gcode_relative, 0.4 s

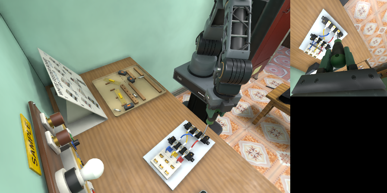R 365 294 1016, -4 0 -100, -87 50 4, 31. Base. Camera 796 447 1484, -41 -56 -72, -81 58 0

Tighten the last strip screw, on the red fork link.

G91 G1 X-0.5 Y0.1 Z7.3 A-0.1 B0.1 C19.3 S21.7
